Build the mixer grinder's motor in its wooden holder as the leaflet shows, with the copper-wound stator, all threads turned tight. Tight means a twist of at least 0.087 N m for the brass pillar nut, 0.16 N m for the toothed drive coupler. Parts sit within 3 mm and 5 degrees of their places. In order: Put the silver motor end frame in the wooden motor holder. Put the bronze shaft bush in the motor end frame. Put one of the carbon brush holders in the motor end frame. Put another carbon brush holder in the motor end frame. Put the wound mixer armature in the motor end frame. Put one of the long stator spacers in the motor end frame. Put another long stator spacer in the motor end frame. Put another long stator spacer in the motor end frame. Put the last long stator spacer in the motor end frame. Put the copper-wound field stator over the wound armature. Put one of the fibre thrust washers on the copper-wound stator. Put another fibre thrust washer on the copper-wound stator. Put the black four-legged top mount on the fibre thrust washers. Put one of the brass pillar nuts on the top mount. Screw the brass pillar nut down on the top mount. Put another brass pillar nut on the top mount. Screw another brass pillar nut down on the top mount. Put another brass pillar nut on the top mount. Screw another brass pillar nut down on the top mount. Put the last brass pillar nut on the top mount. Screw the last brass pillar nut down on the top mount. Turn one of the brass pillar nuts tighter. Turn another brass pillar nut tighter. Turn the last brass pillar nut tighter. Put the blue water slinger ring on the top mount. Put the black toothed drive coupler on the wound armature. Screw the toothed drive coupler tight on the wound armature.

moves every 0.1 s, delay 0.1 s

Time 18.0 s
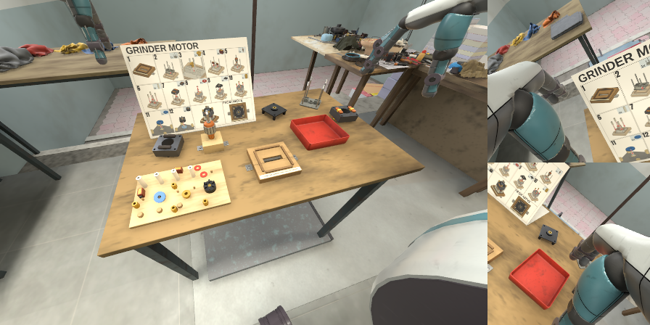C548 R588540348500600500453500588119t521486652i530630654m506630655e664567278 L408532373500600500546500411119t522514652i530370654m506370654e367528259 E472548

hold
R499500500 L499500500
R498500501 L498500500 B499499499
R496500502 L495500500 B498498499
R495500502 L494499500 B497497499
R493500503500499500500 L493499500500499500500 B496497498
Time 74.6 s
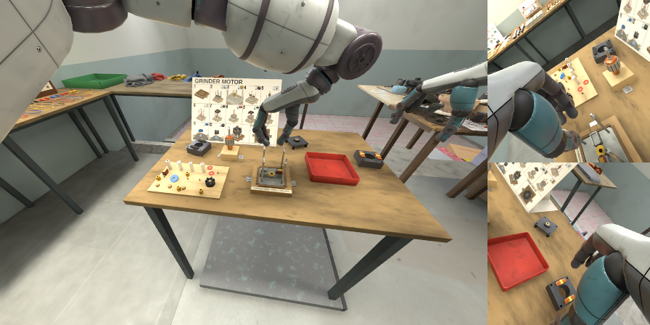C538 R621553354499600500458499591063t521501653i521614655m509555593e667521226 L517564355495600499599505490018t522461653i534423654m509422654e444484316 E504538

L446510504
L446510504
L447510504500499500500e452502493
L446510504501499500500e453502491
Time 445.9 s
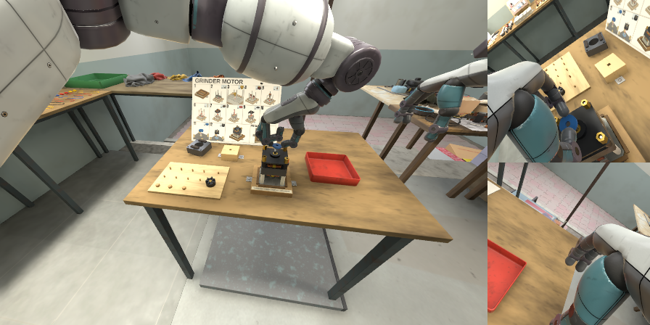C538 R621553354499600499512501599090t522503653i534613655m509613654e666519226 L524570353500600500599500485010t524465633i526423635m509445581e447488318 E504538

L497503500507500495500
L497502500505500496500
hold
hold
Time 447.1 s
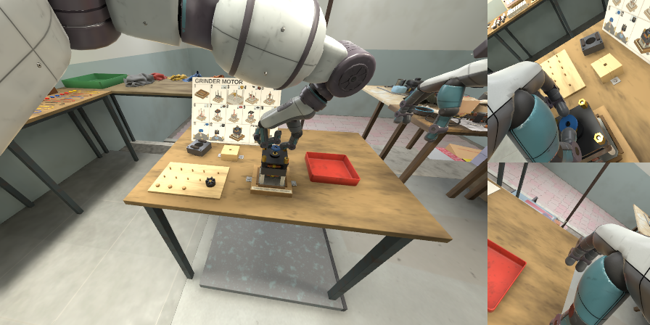C538 R621553354499600499512501599090t522503653i534613655m509613654e666519226 L524572353505600507599496485010t524465633i526423635m509445581e443489318 E504538

hold
hold
hold
L500504500
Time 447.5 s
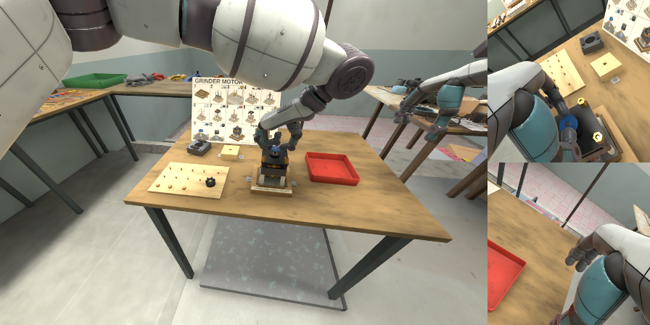C538 R621553354499600499512501599090t522503653i534613655m509613654e666519227 L524573353505600507599496485010t524465633i526423635m509445581e443489318 E504538

L500507500
L500509500e501502501
L500507500t500498499e501500500
L500504500t500499500i500501500
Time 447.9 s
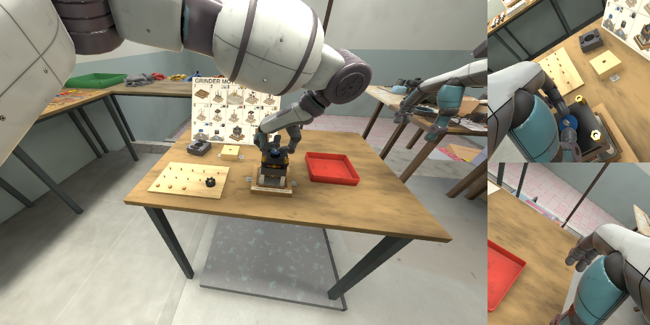C538 R621553354499600499512501599090t522503653i534613655m509613654e666519226 L524576353505600507599497485010t524465633i526423635m509445581e444490319 E504538

Lt500501500i500499500
hold
Lt500501500i500499500
Lt500502500i499496500m500500502
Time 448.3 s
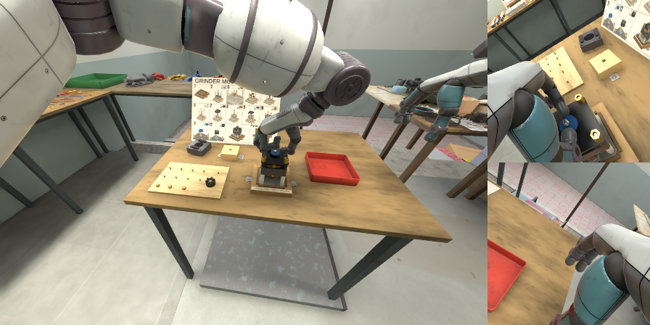C538 R621553354499600499512501599090t522503653i534613655m509613654e666519227 L524576353505600507599496485012t524466633i526422635m509445581e444490319 E504538

Lt500505500i499493500m500501506
Lt500504500i499493500m500500507
Lt500502500m500500507
Lm500500506
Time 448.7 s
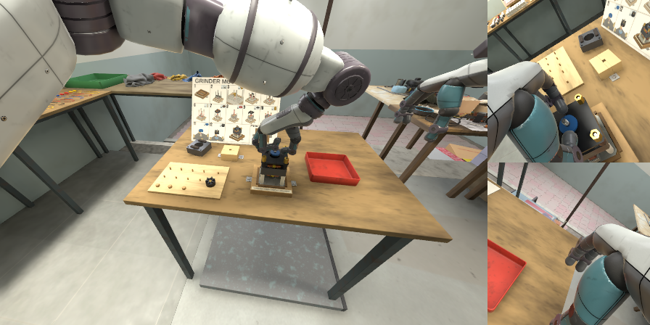C538 R621553355499600499512501599090t522503653i534613655m509613654e666519227 L524576353505600507599496485019t524470633i525415635m509445588e444490319 E504538

hold
hold
L500496500
L500492500
